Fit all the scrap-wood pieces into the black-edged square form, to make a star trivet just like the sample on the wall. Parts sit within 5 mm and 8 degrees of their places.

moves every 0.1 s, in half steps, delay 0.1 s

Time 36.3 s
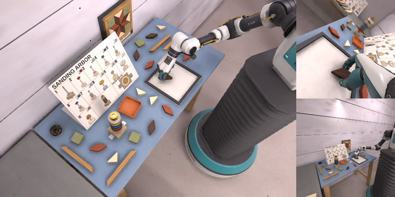C561 R535757428495600504439500421039t515520625i524574626m507574625r490541560l479540554e626710474

Rr500501503l500499504
Rr500500503l500499504
Rr500500502
Rr500500502l501500502
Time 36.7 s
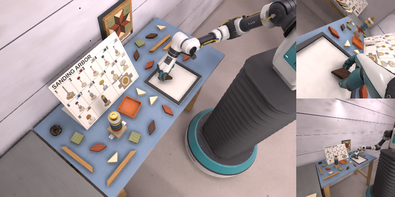C561 R535757428495600504439500421041t515518625i524575626m507575625r490541563l478539558e626710474

Rr500500502
hold
Rr500499501
R501490497
R501478497r500499501
R496462501500502500500t500497500i500503500m500503500
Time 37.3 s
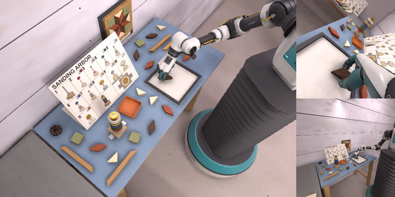C561 R535755428495600504439500421041t515518625i524575626m507575625r490541566l479539559e625709475

R489452510500504500500
R470454524498510501500
R449470544497518499500
R432486562497526497500
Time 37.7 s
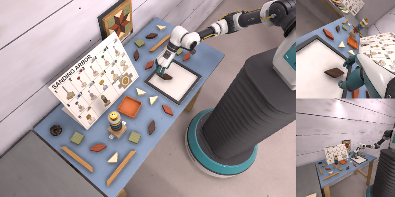C561 R530747433495600504433500425047t515516625i524577626m507578625r490540566l479539559e621703480

R420494572497530497500
R416496573497530497500
R418496573499530498500
R422496571499530498500
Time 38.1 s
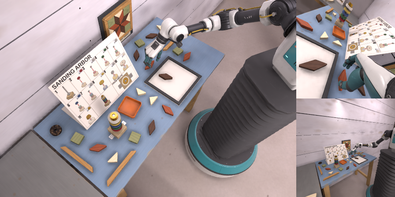C561 R514747448498600502420500441047t515516625i524577626m507578625r490540566l479539559e611700479

R425498568497530499500
R432500562498526501500
R438506556500524500500
R450510546500518500500
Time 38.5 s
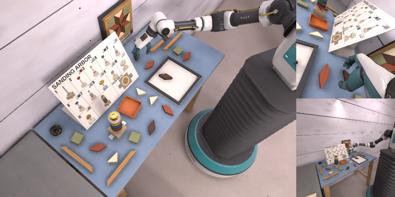C561 R499748461500600500410500457047t515516625i524577626m507578625r490540566l479539559e600698472

R462510533500514500500
R478510522501510502500
R489510512501506502500
R496508506
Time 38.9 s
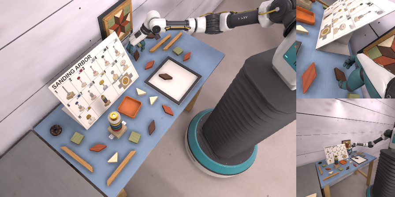C561 R493751467500600500407500464047t515516625i524577626m507578625r490540566l479539559e595697467

hold
hold
R502496499
hold
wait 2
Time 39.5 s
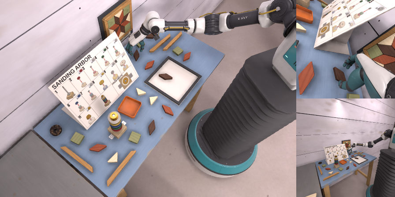C561 R493751467500600500407500464047t515516625i524577626m507578625r490540566l479539559e594697467

hold
hold
R504496499
R506494500
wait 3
R503506497500502500500
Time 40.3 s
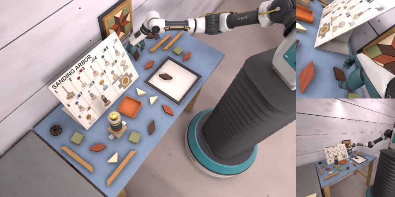C561 R493751468500600500407500464047t515516625i524577626m507578625r490540566l479539559e594697467

R503518497t500503500i500499500m500499500
R503526497t500507499i499497500m500498500r500500499l500500499
R502526499i500495500m500495500r500500501l500499500
R502518499t500505500i500494500m500495500r500500501l500500501
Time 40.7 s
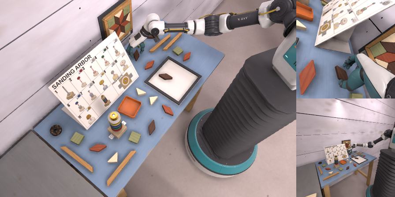C561 R493756467500600500406500465038t515521624i524575626m507575625r490540566l479539559e594698465

R504512499t500503500i500495500m500495500l500500501
Ri500498500m500499500r500500499l500501500
Rt500505499i500497499m500497499r500500497l501500497
hold
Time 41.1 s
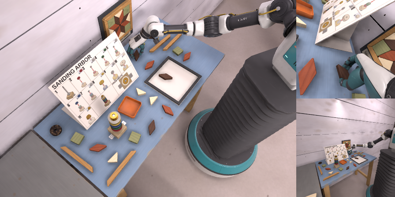C561 R493758467500600500406500465032t515524624i524571626m507571625r490540565l479539559e593698464

Rt500505499i500496499r500500497l501500497
Rr500500497l500500497
Rt501505499r500500497
Rl500501498
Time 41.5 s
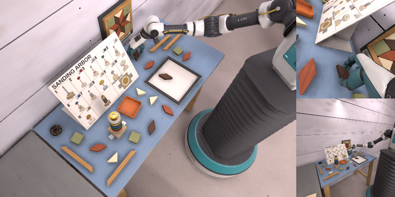C561 R493758467500600500406500465031t515524624i524570625m507571625r490540561l479539555e593698464

R502496499r500501498
hold
hold
R503484497
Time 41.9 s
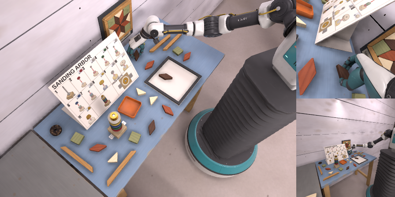C561 R493758467500600500406500465031t515524624i524570625m507571625r490541560l479540554e593698464

R503470497
R506454498500498500500
R511446496500496500500
R525444486500488500500
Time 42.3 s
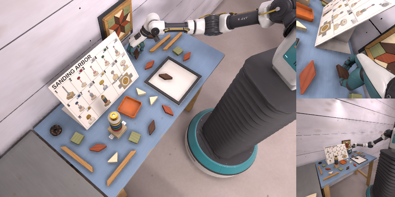C561 R494751467500600500407500464031t515524624i524570625m507571625r490541560l479540554e595697468

R539450473500480500500
R555466463500470500500
R566482456500464500500
R573494451499460498500
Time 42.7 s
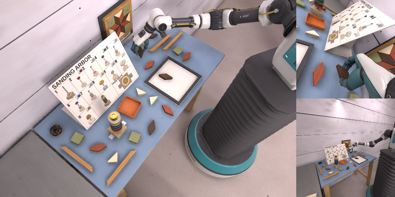C561 R503745461499600500415500447031t515524624i524570625m507571625r490541560l479540554e603696477

R573496451499458498500
R571498452498458501500
R570498450498458501500
R572498449499460498500
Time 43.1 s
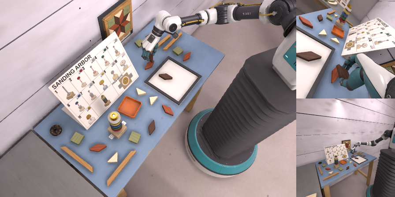C561 R517745451499600500433500426031t515524624i524570625m507571625r490541560l479540554e610693485

R572496449499460498500
R571496452500460500500
R569498453500460500500
R569498453499460498500
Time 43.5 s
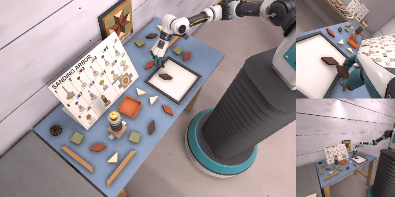C561 R531745441499600501456500410031t515524624i524570625m507571625r490541560l479540554e615690490

R570498450499460498500
R570496450499460498500
R570498450497458499500
R568498451498460501500
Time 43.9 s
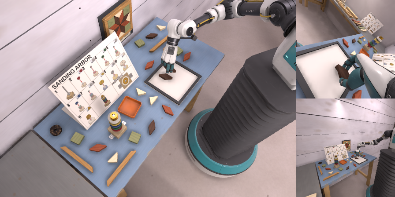C561 R545745432500600500483500401031t515524624i524570625m507571625r490541560l479540554e617691491

R567500453500462500500
R560506458500466500500
R549512463499472498500
R534516474499480498500
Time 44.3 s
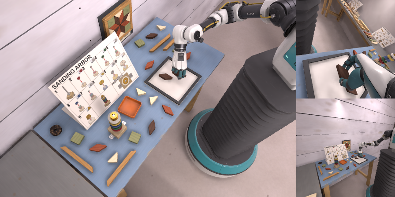C561 R557746423500600500507500400031t515524624i524570625m507571625r490541560l479540554e621697487

R520516483500488500500
R510510493500494500500
R505504496
hold
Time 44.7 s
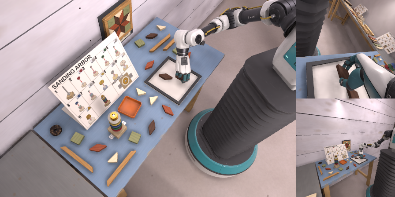C561 R559749421500600499513499401031t515524624i524570625m507571625r490541560l479540554e623701484

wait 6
R497498499
R497500497
hold
R501498497
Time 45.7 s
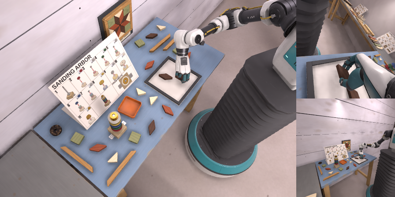C561 R559749421500600499512500401031t515524624i524570625m507571625r490541560l479540554e622702483

hold
hold
hold
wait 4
R500512500
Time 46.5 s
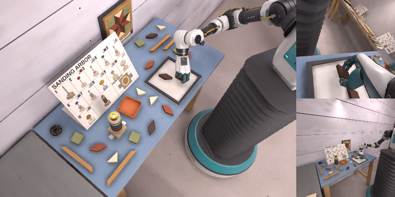C561 R559749421500600499512499401031t515524624i524570625m507571625r490541560l479540554e622702483

R498526501502502499500
R500526500
R499516498
R501510497
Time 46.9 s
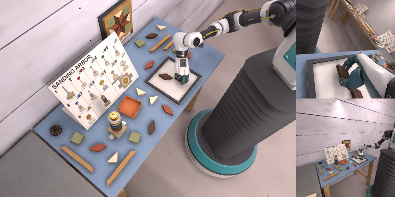C561 R559754422500600500511500401031t515524624i524570625m507571625r490541560l479540554e624705480

R501508497
R501508497
R499508498t501504500i499498500r500501499
R499504498t500501500i500499500m500499500r500500499
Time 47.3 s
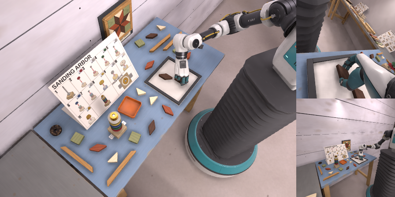C561 R559756422500600500511500401032t515524624i524570625m507571625r490541559l479540554e624706478

Rt500499500i500501500m500501500r500499500
Rt500497500i500503500m500504500r500500501
hold
Rt500498500i500502500m500501500
Ri500501500r500500502l500500502
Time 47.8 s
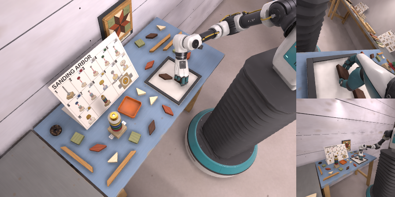C561 R559757422500600500512500401038t515521624i524573625m507574625r490541560l479540554e625706478

Rt500499500i500501500m499500500r500499504
Rt500499500m500501500r500499505
Rr500499503l500500502
Rr500500502
Rl500500502
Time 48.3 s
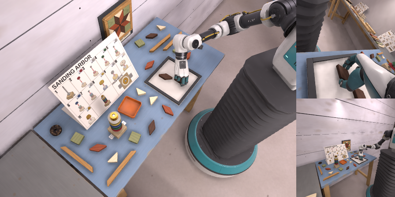C561 R559756422500600500512500401039t515520624i524574625m507575625r491540566l478540558e625706478

hold
hold
R501484497l501499501
R500470500t500494500i500506500m500505500
R494458506500504500500t500489500i500511500m500510500l500499501
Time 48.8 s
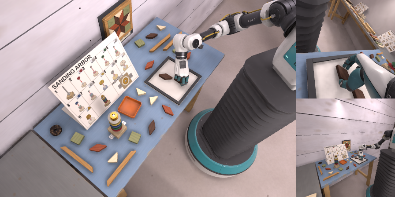C561 R559754422500600500512500401042t515518624i524576625m507576625r491540566l479539559e624705480

R487454517498508501500
R466464538499518503500
R448480559499526504500
R432490577501534504500
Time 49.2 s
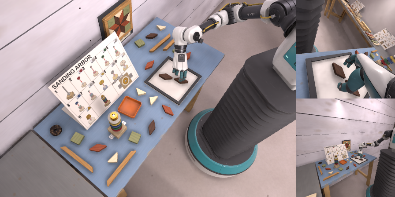C561 R552747429499600500501500400060t515509624i524585625m507584625r491540566l478539560e620692491

R428496582501536504500
R426498583500536506500
R425498585500536506500
R425496585502538506500
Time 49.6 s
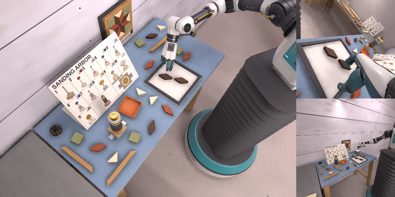C561 R537747446496600500476499403061t515509624i524585625m507584625r491540566l478539560e616681496

R425496585504538505500
R426496585504538505500
R426498585504536505500
R425498585504538507500
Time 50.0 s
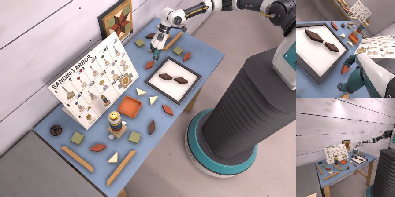C561 R522747464493600504451500413061t515509624i524585625m507584625r491540566l478539560e612681495

R427498580504536505500
R429498580504536505500
R435500573504534505500
R443504565506530504500
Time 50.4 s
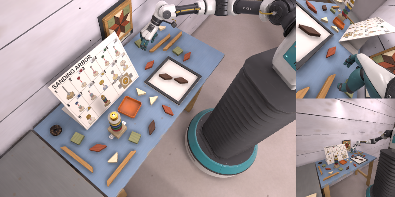C561 R507747481492599507431499428061t515509624i524585625m507584625r491540566l478539560e605686488

R452508553505524503500
R464510537503518503500
R474512525503512501500
R487512513503508501500
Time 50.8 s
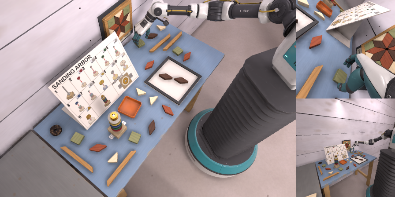C561 R499750491492599510422500438061t515509624i524585625m507584625r491540566l478539560e596687479

R495508504
hold
R502498499
hold
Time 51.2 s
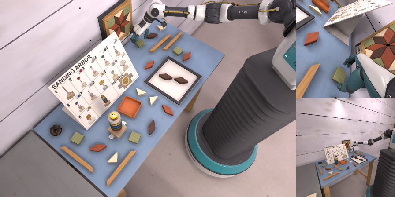C561 R498752492492599511421500439061t515509624i524585625m507584625r491540566l478539560e594688477

hold
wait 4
R506494498
R508492498
hold
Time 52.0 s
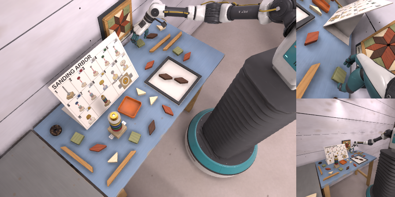C561 R498752492492599511421500439061t515509624i524585625m507584625r491540566l478539560e595688477

hold
hold
R504506499
R504516499t500504500i500496500m500497500
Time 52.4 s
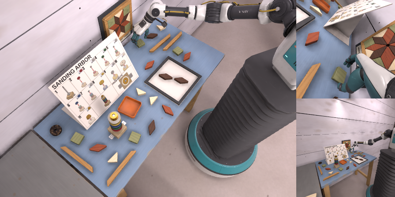C561 R498752492492599511421500439061t515509624i524585625m507584625r491540566l478539560e595688477

R503524497t500506500i500498500m500498500l501500499
R503524495i500496500m500496500l501500500
R503520497t500504500i500495500m500495500
R503510497t500503500i500495500
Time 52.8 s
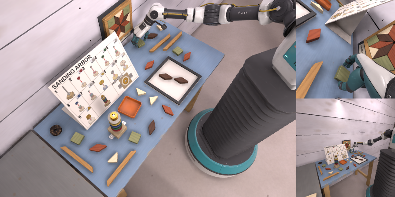C561 R498758492492599511421500439050t515515624i524580625m507580625r491540566l479539559e592688474

Ri500499500m500499500
R505498496t500506500i499498500m500498500r499501498l500500498
Rr500500497
Rt500506499i500497499m500497499r500500497l500500497
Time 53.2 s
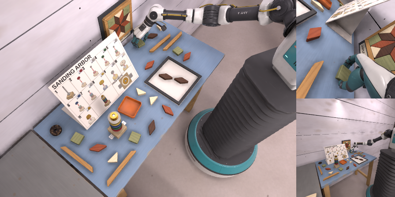C561 R498758491491599511421500439047t515517625i523578626m507578625r490540564l479539558e591689473

Ri500496499m500496499r500500497
Rr500500497l500500498
Ri500497500l500501498
Rr500501498
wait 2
R504486499
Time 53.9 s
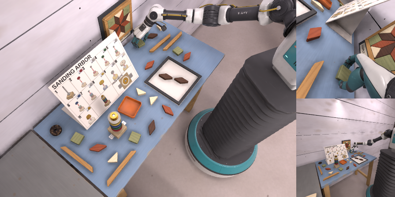C561 R498759491492599511421500439046t515517624i524578625m507578625r490541560l479540554e591689473

R504476499
R504464499
R505458496
R505452490500504500500
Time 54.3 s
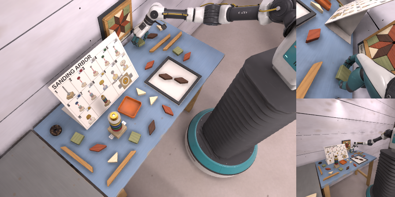C561 R498754491492599511421500439046t515517624i524578625m507578625r490541560l479540554e594688477

R507454481500508500500
R507462475500512500500
R507470468500514500500
R509478463500516500500
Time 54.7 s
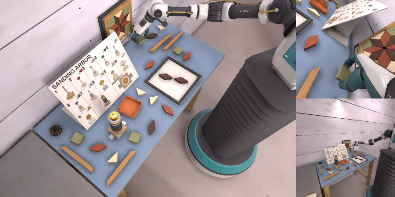C561 R499747488492599511417500444046t515517624i524578625m507578625r490541560l479540554e600689482

R511484463500518500500t501506500m499497500l500501499
R511490461500518500500
R511494461500520500500
R512496458500520500500
